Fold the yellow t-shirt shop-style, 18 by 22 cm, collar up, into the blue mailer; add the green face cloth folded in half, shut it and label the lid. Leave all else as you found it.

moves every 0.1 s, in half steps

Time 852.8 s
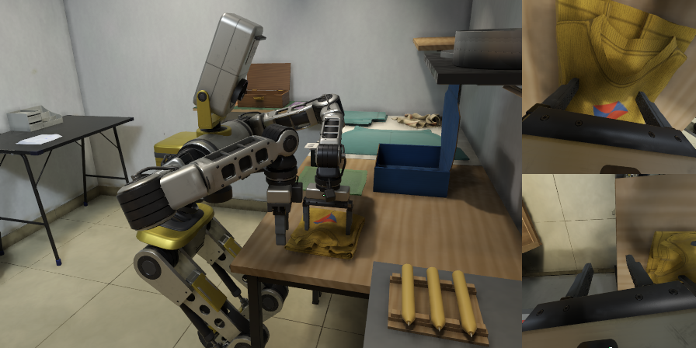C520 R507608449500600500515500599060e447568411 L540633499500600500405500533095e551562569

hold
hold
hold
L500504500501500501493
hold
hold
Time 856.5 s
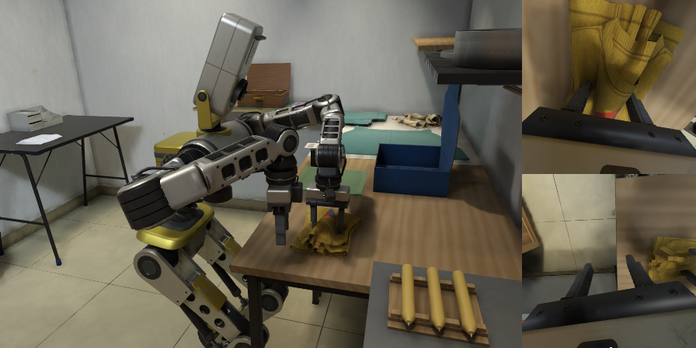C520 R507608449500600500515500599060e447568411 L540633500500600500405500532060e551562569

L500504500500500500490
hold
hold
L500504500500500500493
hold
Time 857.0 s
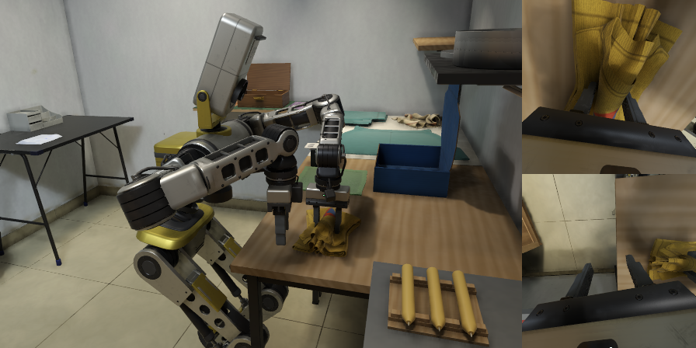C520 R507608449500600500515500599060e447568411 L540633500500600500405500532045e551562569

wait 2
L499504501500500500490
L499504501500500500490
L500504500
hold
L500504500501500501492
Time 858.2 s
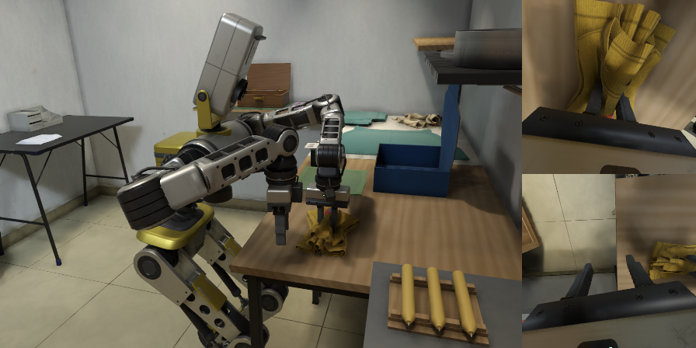C520 R507608449500600500515500599060e447568411 L540633500500600500405500532023e551562569

hold
hold
L500504500500500500490
hold
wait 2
L500504500500500500491
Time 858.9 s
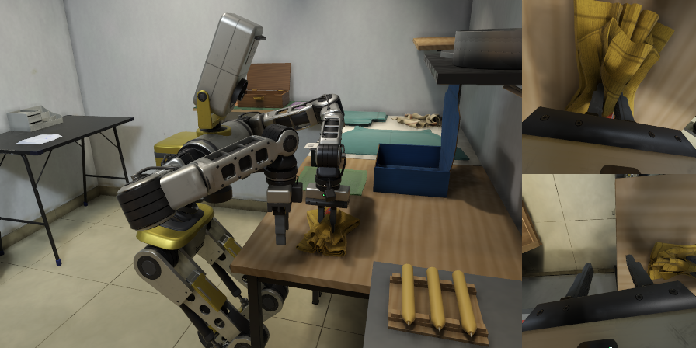C520 R507608449500600500515500599060e447568411 L540633500500600500405500533018e551562569

L500504500500500500491
L500504500500500500492
L500504500500500500492
L500504500500500500492
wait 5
L501494501
L501484501
L501478501
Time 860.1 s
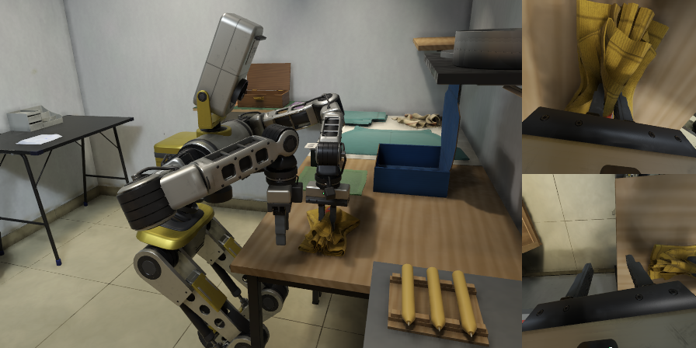C520 R507608449500600500515500599060e447568411 L540631500500600500405500533016e551561569

L501476501
L501476501
L501476501
L501476501
L501476501
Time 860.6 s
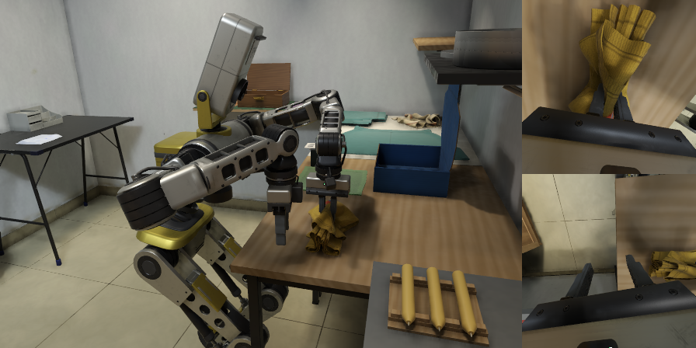C520 R507608449500600500515500599060e447568411 L540625500500600500405500533016e550559571

L501476501
L501478501e494484503
L500486500
hold
hold
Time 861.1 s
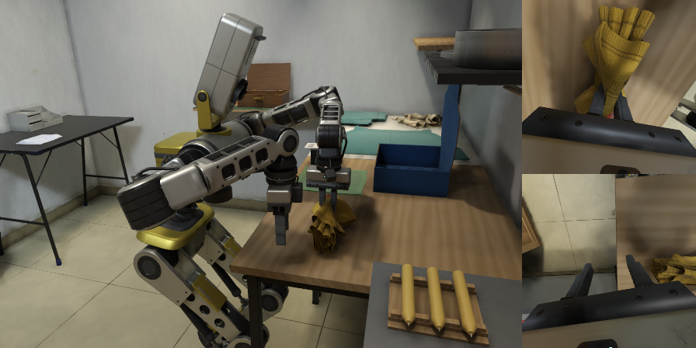C520 R507608449500600500515500599060e447568411 L540620500500600500405500533016e549556571

hold
hold
hold
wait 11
L501484501
L503470506
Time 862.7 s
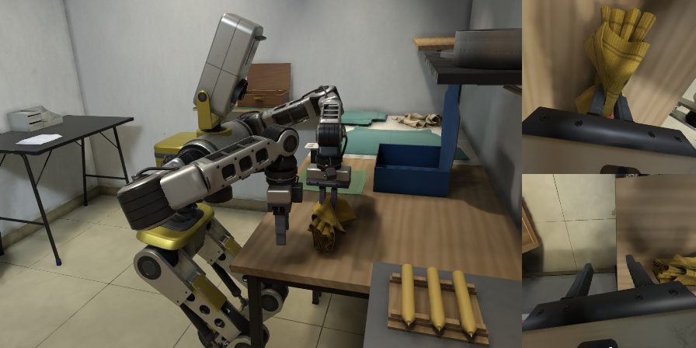C520 R507608449500600500515500599060e447568411 L540618501500600500405500533016e549555571

L504464507
L506466508
L509466511
L509468514
L509472514
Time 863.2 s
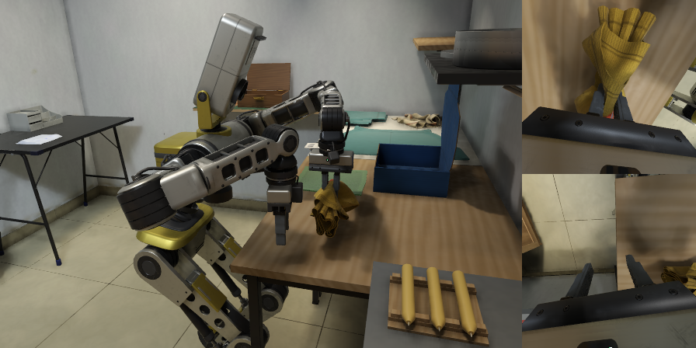C520 R507608449500600500515500599060e447568411 L542609504500600500405500533016e549552575

L510474515
L515476516
L516478518e498488520
L516480521e498488523
L519480523e499492524
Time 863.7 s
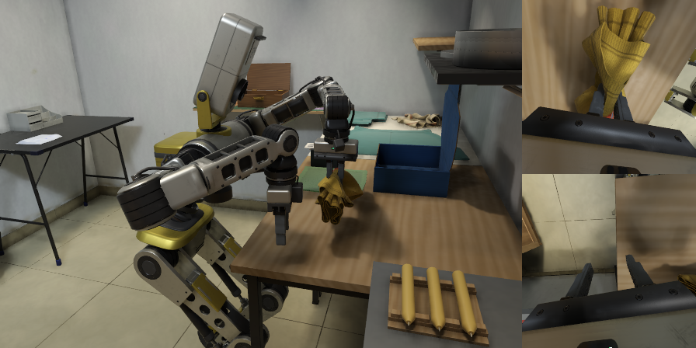C520 R507608449500600500515500599060e447568411 L547603509500600500405500533016e548549580

L522480526e501496525
L526480530e501496528
L527482533
L529482536
L532482539
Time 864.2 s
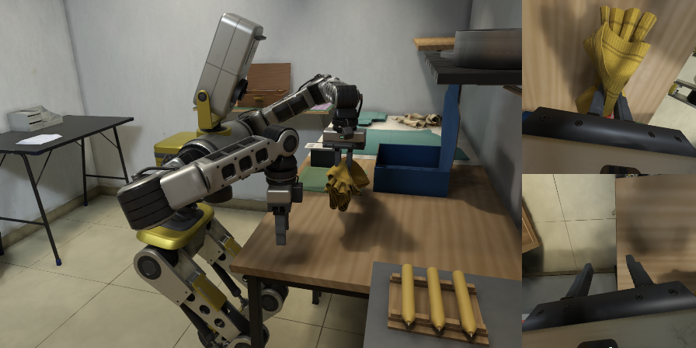C520 R507608449500600500515500599060e447568411 L554598517500600500405500533016e549549588

L534484540
L537486543
L540488543
L540490545e497502535
L538492544e495500534
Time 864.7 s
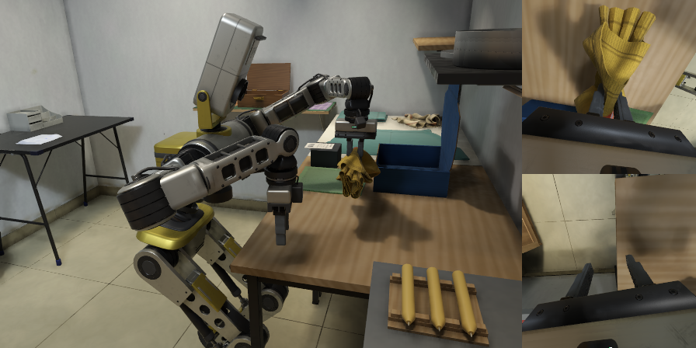C520 R507608449500600500515500599060e447568411 L565595529500600500405500533016e549550598

L524494528
L507498510
L500500500
hold
hold
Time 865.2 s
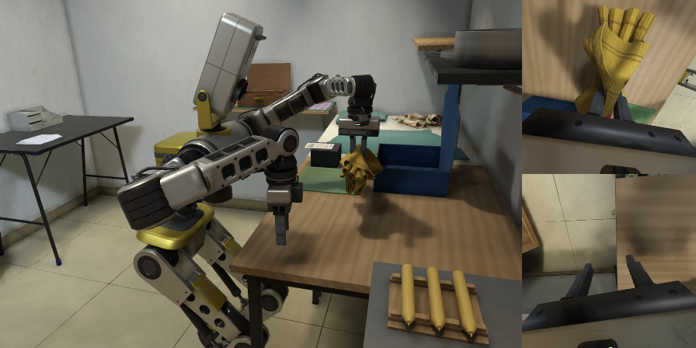C520 R507608449500600500515500599060e447568411 L567594532500600500405500533016e549550601

hold
B502500500
B505500500
B506500500
hold
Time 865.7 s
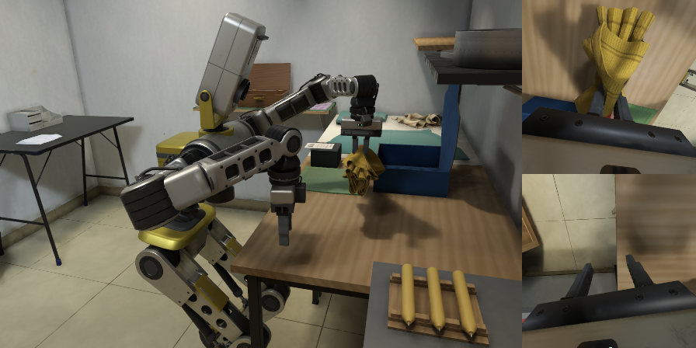C520 R509608448500600500515500599060e448568411 L568594531500600500405500533016e550550600

hold
hold
hold
hold
hold
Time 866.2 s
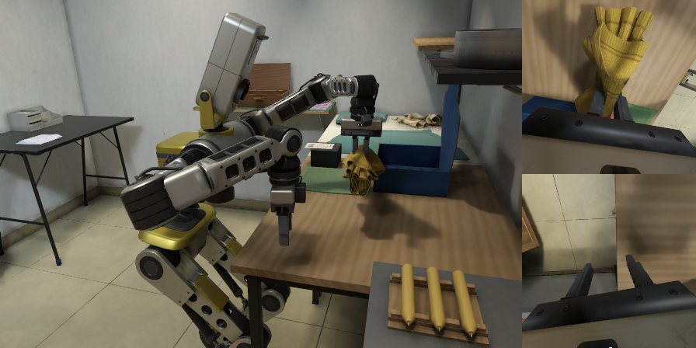C520 R508608448500600500515500599060e448568411 L568594531500600500405500533016e550550600

hold
hold
hold
hold
hold
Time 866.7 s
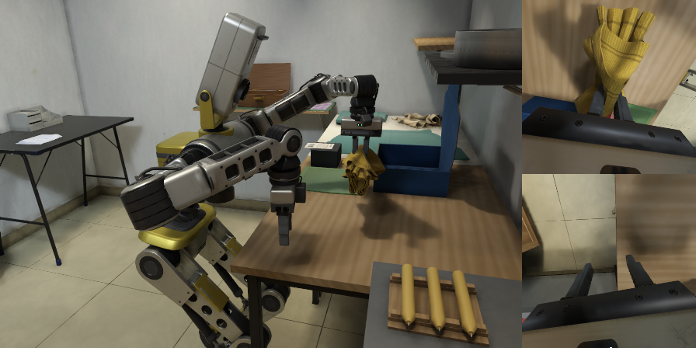C520 R508608448500600500515500599060e448568411 L568594531500600500405500533016e550550600

hold
hold
hold
hold
hold
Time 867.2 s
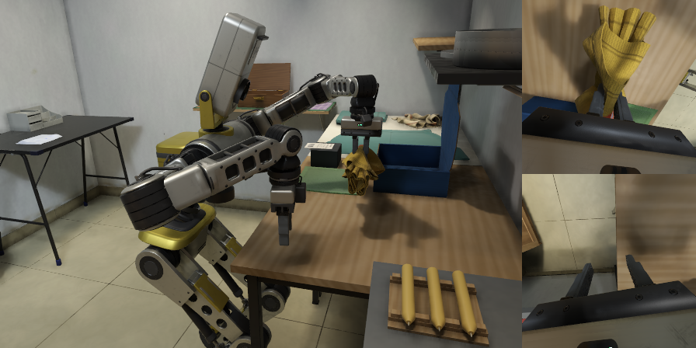C520 R508608448500600500515500599060e448568411 L568594531500600500405500533016e550550600

hold
hold
hold
B496500500
B485500500
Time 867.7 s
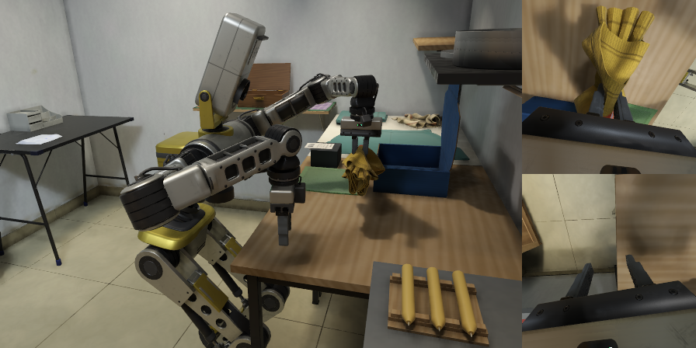C520 R507608449500600500515500599060e448568411 L567595531500600500405500533016e550550600

B471500500
B463500499
B467500499
B481500500
B495500498
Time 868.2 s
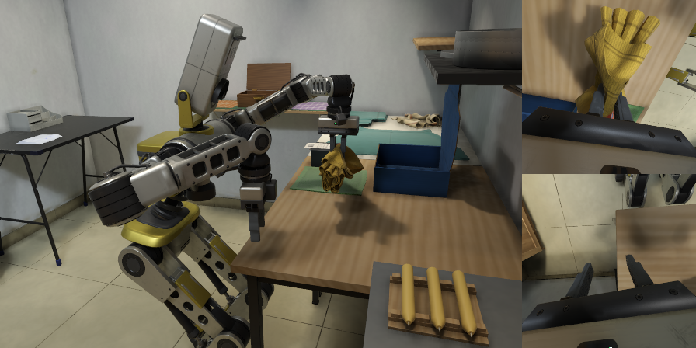C520 R493608453500600500516500599060e433568416 L553594536501600500406501533016e536550605

B501500491
B501500482
B498500474
B496500467
R499500499 L499500499 B495500459
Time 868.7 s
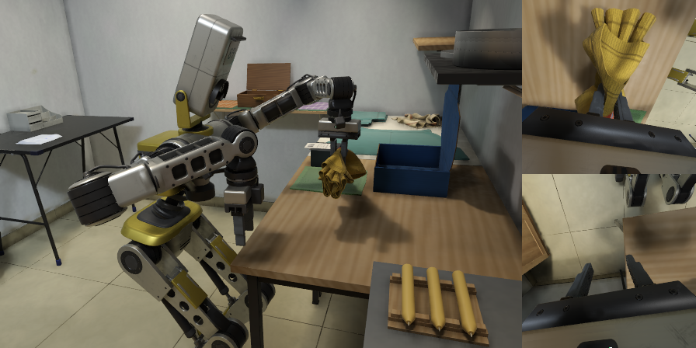C520 R484608449500600500524500597060e423568417 L551594526500600500409500541016e539550598

B494500452
B493500445
B493501439
R499500501 L499498499 B493501434
R499500501 L501498499500502500500 B492501430
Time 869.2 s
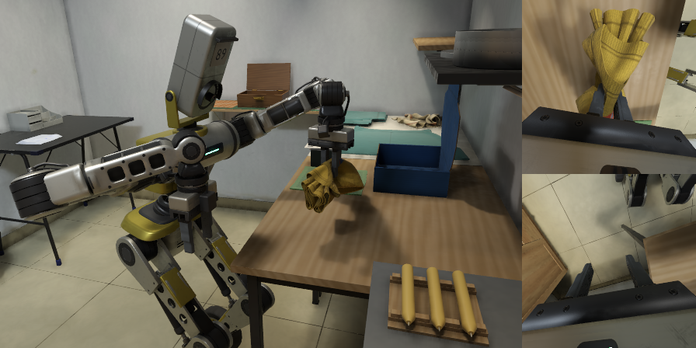C520 R458608443500600500546500589060e392568425 L540594503500600500420500560016e545550576

B491500426
L499500499 B491500422
B491501420
B491501419
B491501418
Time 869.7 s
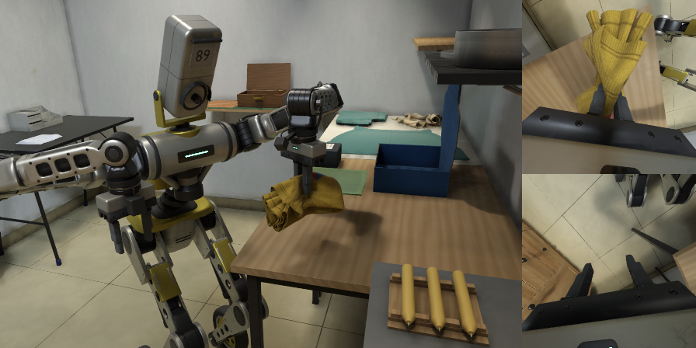C520 R422608445500600500570500571060e355568447 L519594477500600500442500582016e545550546

R499500499 B491501418
B491501419
B491500421
B491500423
B492500427
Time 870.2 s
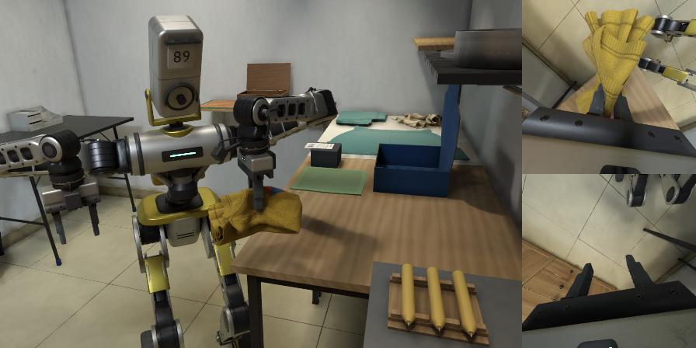C520 R388608457500600500588500547060e324568479 L490594459501600500469500595016e536550517

L501500501 B492501432
B493501437
B494501442
B494500448
R501500499 B495500455
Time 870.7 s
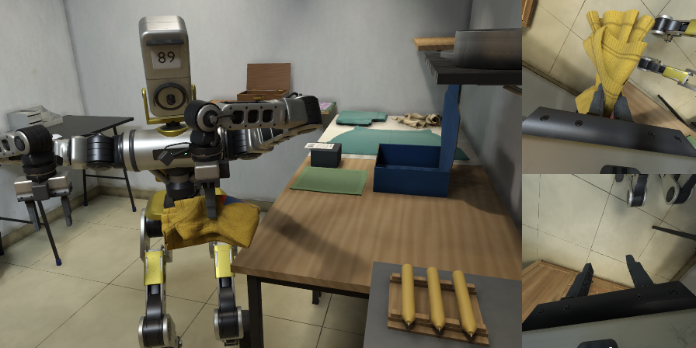C520 R366608473500600500596500526060e309568510 L466594451501600500491500600016e523550497

L501498501 B496500462
B497500470
B497500478
B498500486
R503500500 L501500501 B499500494
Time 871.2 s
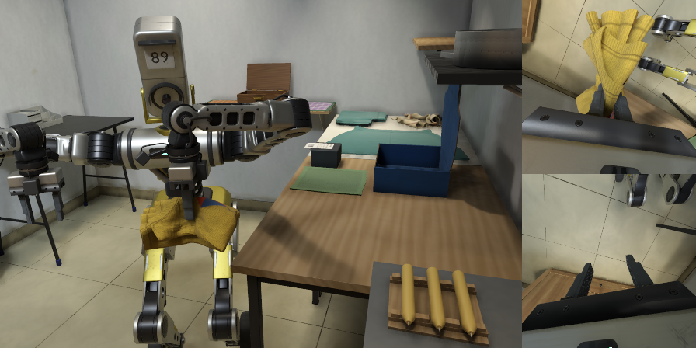C520 R359608480500600500598500517060e304568524 L457594450501600500500500600015e516550489

B495500499
B484500500
B472500500
L500498503 B461500500
B451500500
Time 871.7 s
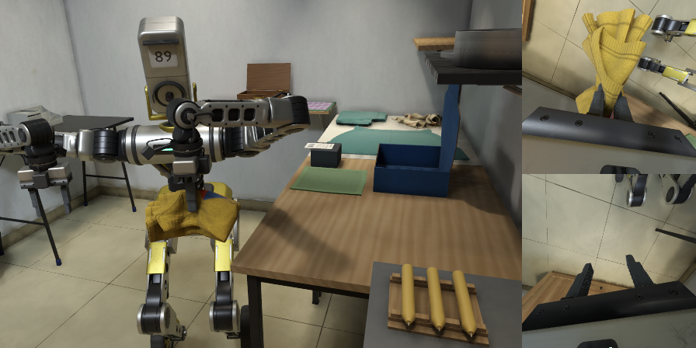C520 R359608493500600500598500518060e304568535 L457594463500600500500500600015e516550500

B443500501
B438500501
B436500500
B436500500
B438500501
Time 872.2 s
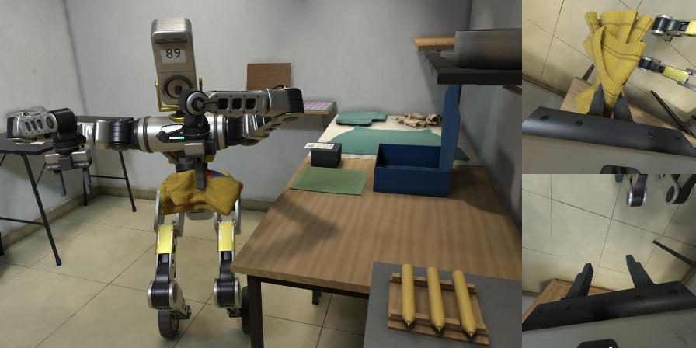C520 R359608527500600500598500518060e304568568 L457594498500600500500500600015e516550534

B442500501
B448500500
B457500500
B467500500
B478500500
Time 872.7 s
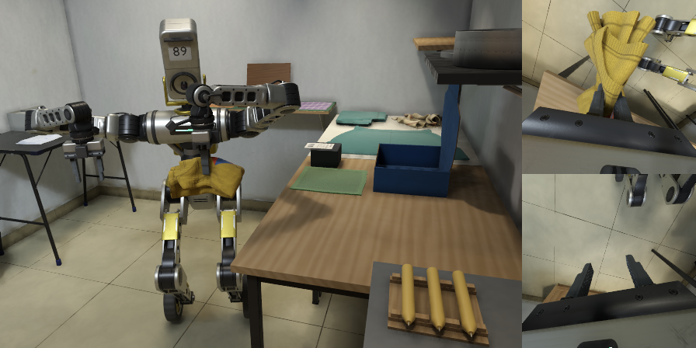C520 R359608552500600500598500518060e304568595 L457594522500600500500500600015e516550560

B490500500
B499500503
B501500510
B500500519
B498500527
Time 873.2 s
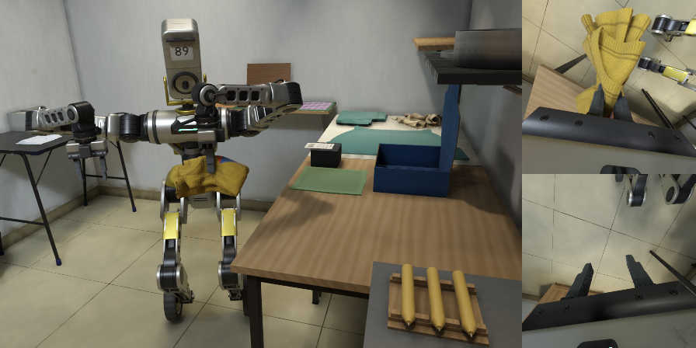C520 R362608550500600500598500522060e305568593 L461594525500600500496500600015e518550565

R501500499 B498500535
L501500501500500500500 B498500543
B497500550
B497500556
L500498500 B497500562
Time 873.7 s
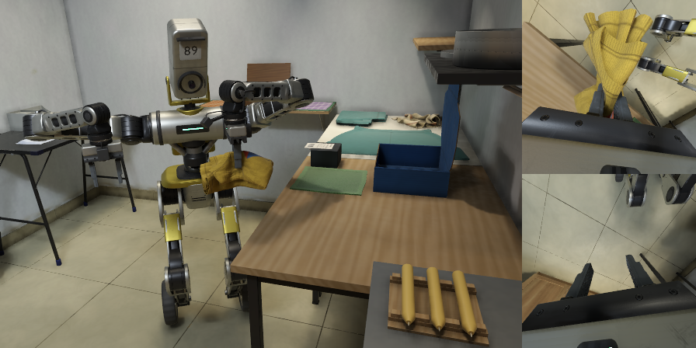C520 R379608541500600500592500539060e314568574 L481594534500600500478500598015e529550583

R501500499 B497500568
B497499572
L501500501500498500500 B497499575
B496500578
B496500581
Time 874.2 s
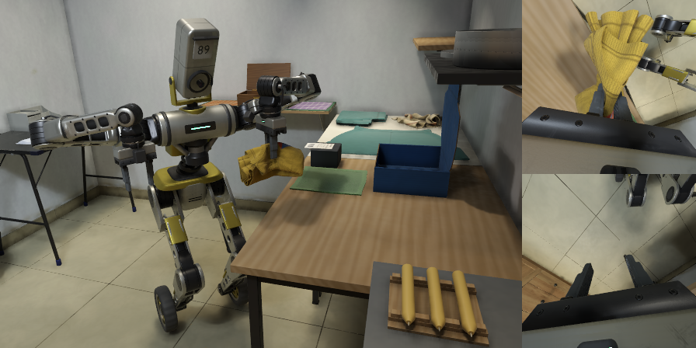C520 R407608532500600500577500564060e334568546 L507594554500600500451500587015e539550614

B496500582
R500500500 B497500582
B497500581
B497499580
B496499577
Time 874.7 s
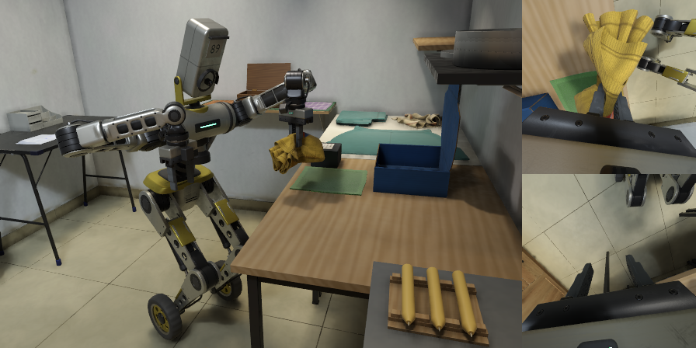C520 R439608532500600500554500584060e366568524 L527594584500600500427500568015e539550651

B496500574
B497500570
B497500565
B498500560
B498500554
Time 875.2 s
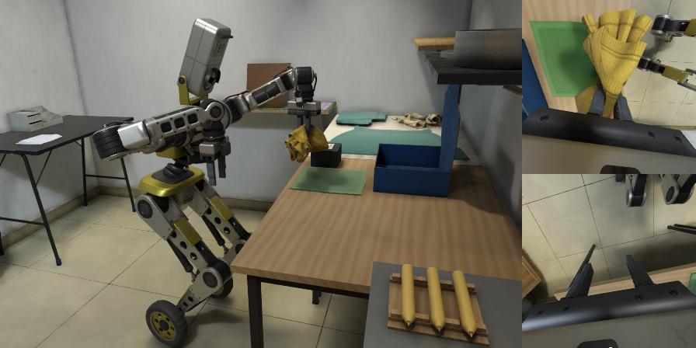C520 R464608540500600500531500595060e396568513 L536594612500600500412500548015e531550680

B498500547
R499500499 B498500539
L499498499 B498500531
R499500499 B499500523
B500500515
